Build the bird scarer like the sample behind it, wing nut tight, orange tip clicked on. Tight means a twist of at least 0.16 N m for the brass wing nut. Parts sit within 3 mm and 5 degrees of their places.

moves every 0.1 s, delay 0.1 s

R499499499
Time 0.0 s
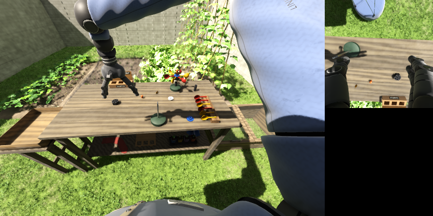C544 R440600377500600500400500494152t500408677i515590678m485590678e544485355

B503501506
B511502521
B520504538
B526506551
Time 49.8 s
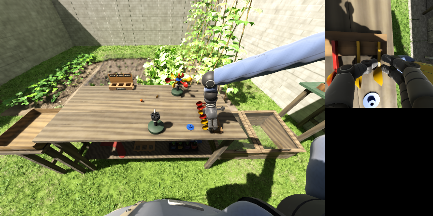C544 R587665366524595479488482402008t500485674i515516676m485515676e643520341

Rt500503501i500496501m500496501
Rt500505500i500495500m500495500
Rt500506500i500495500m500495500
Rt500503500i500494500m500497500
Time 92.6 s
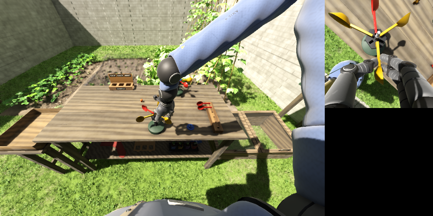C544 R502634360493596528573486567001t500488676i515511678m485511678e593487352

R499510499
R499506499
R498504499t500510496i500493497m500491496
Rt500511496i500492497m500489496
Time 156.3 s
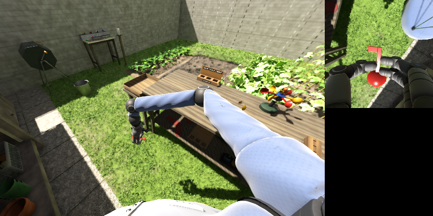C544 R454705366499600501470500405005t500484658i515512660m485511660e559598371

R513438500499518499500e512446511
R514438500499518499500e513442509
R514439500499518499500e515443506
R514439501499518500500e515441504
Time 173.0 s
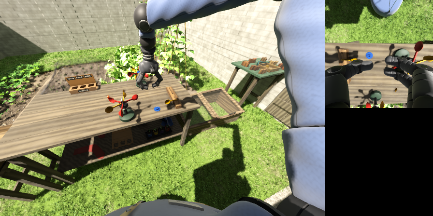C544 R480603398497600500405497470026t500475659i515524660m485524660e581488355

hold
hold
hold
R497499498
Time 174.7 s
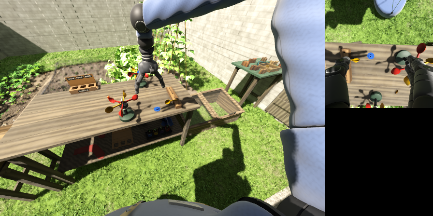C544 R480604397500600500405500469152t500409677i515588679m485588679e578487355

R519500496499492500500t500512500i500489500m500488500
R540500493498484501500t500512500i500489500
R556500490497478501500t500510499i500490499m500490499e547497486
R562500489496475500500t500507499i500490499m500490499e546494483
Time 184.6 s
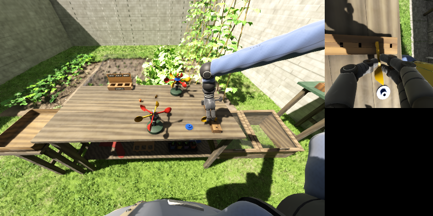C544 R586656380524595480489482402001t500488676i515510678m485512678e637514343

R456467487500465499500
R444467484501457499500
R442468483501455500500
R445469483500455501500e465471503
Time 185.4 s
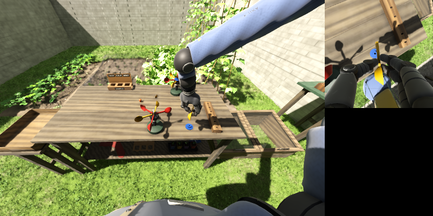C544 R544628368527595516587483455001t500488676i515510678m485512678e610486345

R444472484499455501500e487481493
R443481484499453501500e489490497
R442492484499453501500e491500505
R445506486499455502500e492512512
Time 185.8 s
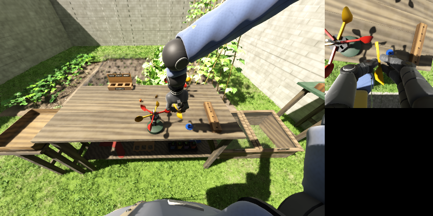C544 R519619362511595528596483521001t500488676i515510678m485512678e601477343

R452515490499461502500e494520517
R466523496499475501500e492525520
R478525502500490501500e491525520
R489516503500498502500e498516511
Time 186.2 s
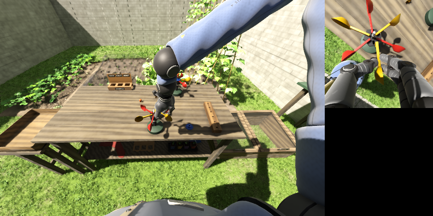C544 R501627359497596528575484564001t500488676i515510678m485512678e593482349

Re504508503
hold
Rt500508497i500495498m500492497
hold
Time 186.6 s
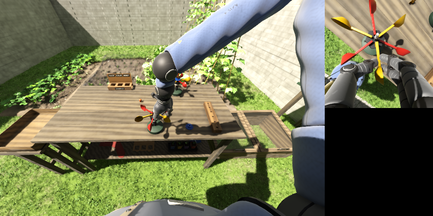C544 R500629359495596529575485564001t500488676i515510678m485512678e591486352

hold
R498500500t500509496
hold
hold
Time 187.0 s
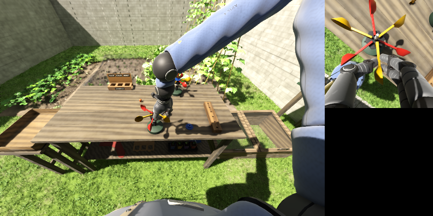C544 R500630360495596528575485564001t500487676i515511678m485512678e591486352

hold
R500502500500497500500
R501505501500495500500
R500507500500496500500
R499506499
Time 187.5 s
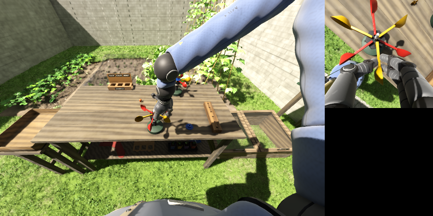C544 R500631360494596528573485567001t500488676i515511678m485512678e593488353

R498503499
hold
hold
hold
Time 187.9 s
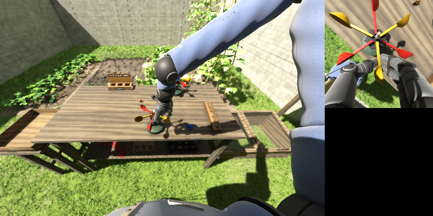C544 R500633360493596528572485568001t500488676i515511678m485512678e593489353

hold
hold
hold
R500499498
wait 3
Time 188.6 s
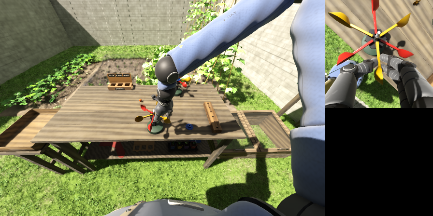C544 R500633360493596528572485568001t500488676i515511678m485512678e593490353

R499504499
R499509499
R499510499
R499507499
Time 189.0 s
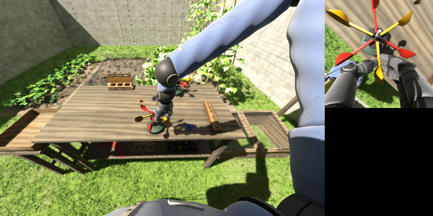C544 R500636360493596528572485568001t500488676i515511678m485512678e593491355

hold
Rt500510496i500494498m500491496
Rt500511495i500493498m500490496
Rt500512494i500492497m500489495
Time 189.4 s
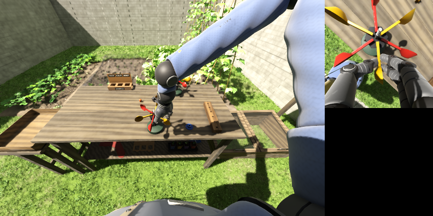C544 R500637360493596528572485568001t500488676i515511678m485512678e592493356

hold
Rt500512495
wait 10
Rt500506498i500496499m500494498
Rt500501500i500499500m500499500
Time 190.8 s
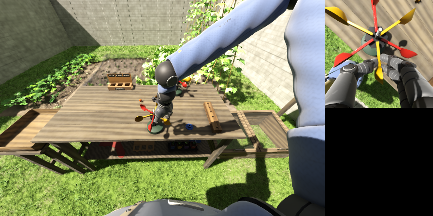C544 R500637360493596528572485568001t500488676i515511678m485512678e592493356

Rt500499500i500502500m500501500
Rt500497500i500503500m500503500
Rt500496499i500504499m500503499
R499500499t500493500i500507500m500507500
Rt500493500m500506500
Rt500495501
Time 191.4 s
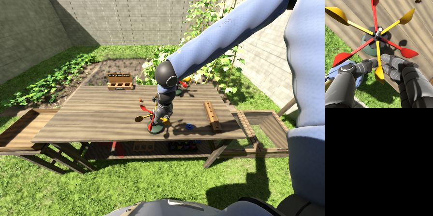C544 R500637360493596528572485568010t500483676i515516678m485516677e592493356

Ri500502500
hold
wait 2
R499487499
R500474499500501500500e509482487
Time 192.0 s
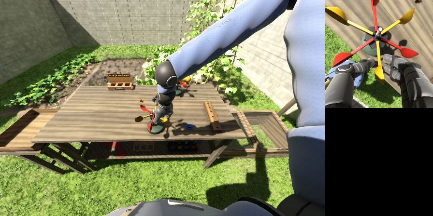C544 R500637360493596528572485568020t500478677i515520678m485520678e592493356

R506461501499505500500e516473479
R515454503497512499500
R532459508494523499500
R547469513492533500500e543490474
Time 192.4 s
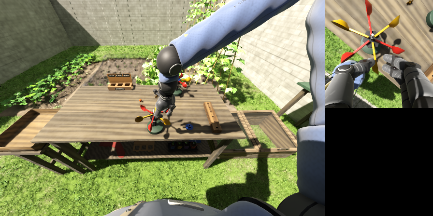C544 R504623361496596527578486562020t500478677i515520678m485520678e598482347

R549476514491534501500e544497476
R541481511493529501500e536501481
R523488506496518500500
hold
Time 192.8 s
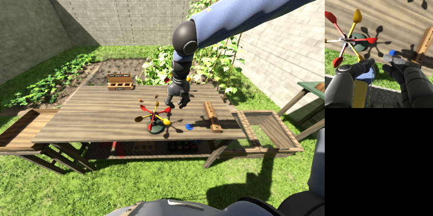C544 R523612366504599515597493522020t500478677i515520678m485520678e615479337

hold
hold
Rt500499500i500501500
Rt500490504i500510504m500510504
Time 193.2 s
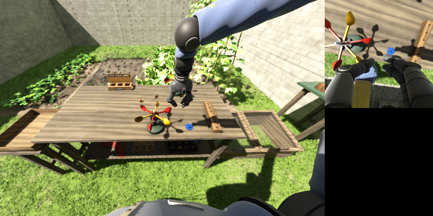C544 R525611367505599514598492517020t500478677i515520678m485520678e617479336

Rt500472507i500531506m500533507
Rt500446504i500555503m500549504
Rt500442496i500556497m500557496
Rt500458493i500539494m500541493
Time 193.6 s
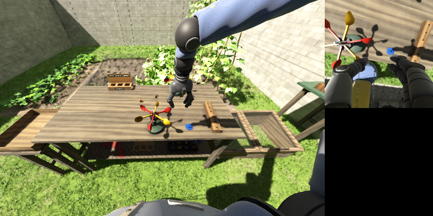C544 R525611367505599514598492517078t500450684i515550685m485550685e616479336

Rt500480494i500520495
Ri500508497
Rt500498499
R501500499500502500500t500504499i500497499m500496500
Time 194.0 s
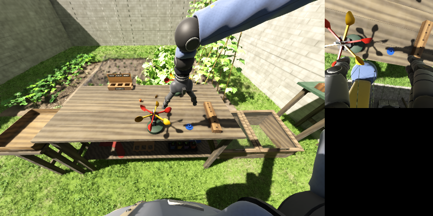C544 R525611367505599514598492517152t500409677i515589679m485590678e616479336

R509508502498514501500t500512500i500489500m500488500
R518517505497528502500i500488500m500488500
R524524507497537502500t500510500i500489500m500489500e518524507
R527528507497541503500t500507500i500489500m500489500e522527505
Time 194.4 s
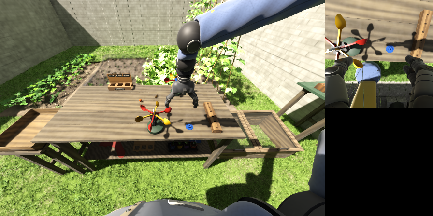C544 R529615368506599510600494496138t500419677i515580679m485579678e620483338

R527532507497540504500t500506500i500489500m500489500e526532504
R526538506498538504500t500506500i500489500m500489500e528537504
R521545505499531503500t500507500i500489500m500489500e523540507
R516552504500525502500t500507500i500489500m500489500e518541510
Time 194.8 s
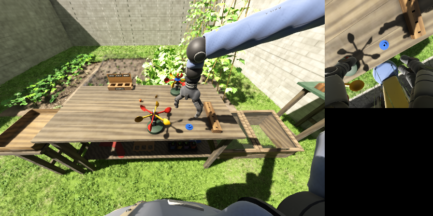C544 R541629371505600502580497440117t500427677i515567678m485566678e630496339

R514555503500522502500t500508500i500489500m500489500e515541510
R513553503501521502500t500508500i500489500m500489500e516544508
R512546502501518502500t500509499i500489498m500488497e523552504
R510537500501514502500t500509499i500488492m500488492e521548501
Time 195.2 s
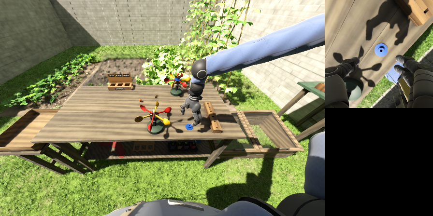C544 R547653373502600499554499416094t500436677i515553678m485553678e636514344

R506520500501508501500t500509499i500488487m500488486e511528500
R501505499501503500500t500509500i500488484m500488485
Rt500512494i500489489m500489490
Rt500512489i500489494m500490495
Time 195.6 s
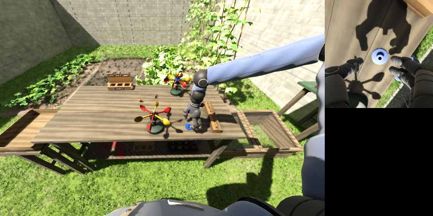C544 R550663374500600500542500409066t500447676i515537665m485536665e641526344

Rt500512486i500492499m500492499
Rt500512488
Rt500509492
Rt500507497
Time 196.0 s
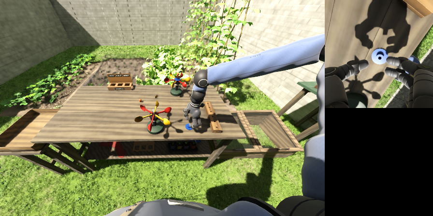C544 R550663374500600500542500409039t500464662i515526660m485526660e641526344

Rt500505499
Rt500494504i500499500
R499499499t500503500
R499501499
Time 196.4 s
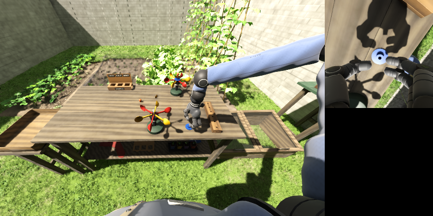C544 R550663374500600500542500409033t500470659i515525660m485525660e641526344

R499506499e503512501
R500509499e505519501
R500510499e507520500
R499510498e506518500
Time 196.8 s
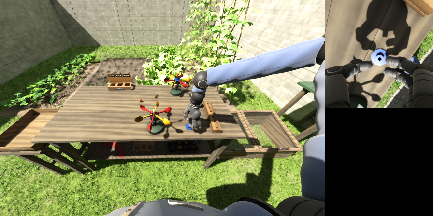C544 R550666374500600500542500409029t500473659i515525660m485525660e642530345

R499510499
R499510499
R499510499
R499510499
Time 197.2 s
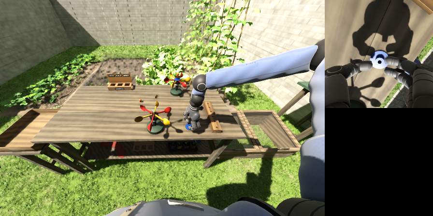C544 R550671373500600500542500409029t500473659i515525660m485525660e642535346

R499511499
R499509499
hold
Ri500501501
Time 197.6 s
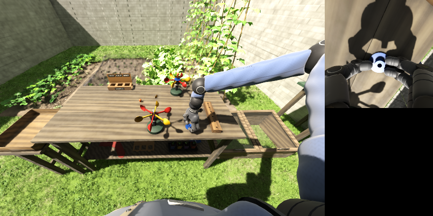C544 R550675374500600500542500409028t500473658i515524659m485524659e642538347

R500502499m500501501
Ri500502501
R499501499t500505501i500496501m500496501
R499500499
R500499499m500496501
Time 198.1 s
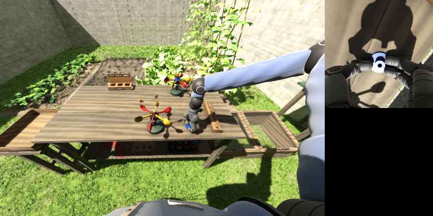C544 R550675374500600500542500409024t500476658i515523660m485523660e642539347

Rt500503500i500495500m500495500
Rt500503500i500495500m500495500
Rt500503500i500495500m500495500
Rt500498500i500501500m500499500
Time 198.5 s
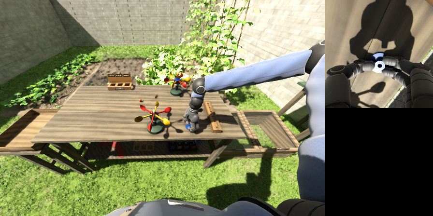C544 R551675374500600500542500409015t500480659i515517660m485517660e642539347

Rt500500499i500499500
Rt500502498i500498499m500499499
Rt500504498i500497499m500498499
hold
Rt500505498i500497499m500497499
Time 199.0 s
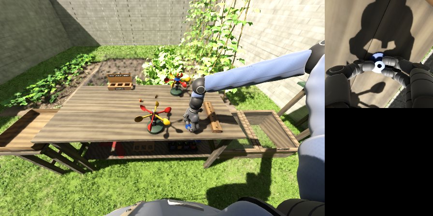C544 R551675374500600500542500409014t500480658i515517659m485517659e642539347

hold
Ri500496499
Rm500496499
R498496499
R498488498
R495479498
R490470498e498482498
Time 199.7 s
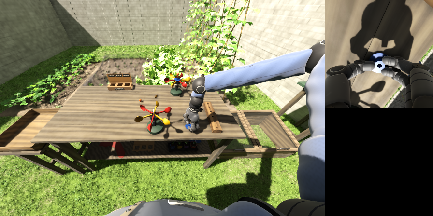C544 R550672373500600500542500409014t500480658i515517660m485516660e642536346

R484461498e491476501
R477449498e486471502
R472442498499500500500e485467501
R472440498e484466500
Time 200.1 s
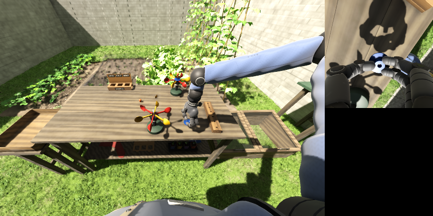C544 R544657373500600501542501409014t500480658i515517660m485516660e639527346

R470441498e480467501
R466444497e478467502
R458454496e469472508
R447469496498500499500e456480518
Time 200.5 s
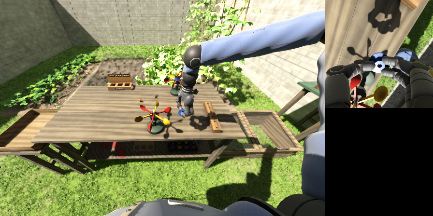C544 R531632372500600500542500409014t500480658i515517660m485516660e630511347

R438481496e448487523
R435486496e445491522
R436489495e445494520
R436493495t500503499i500496498m500496498e443497519
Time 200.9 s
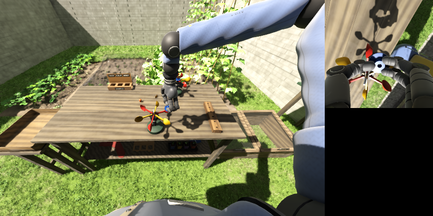C544 R507622371501600498542498409014t500480658i515517660m485516660e608503355

R440498495499500500500e444494514
R450503496e450487506
R466504497e466490502
R485501498
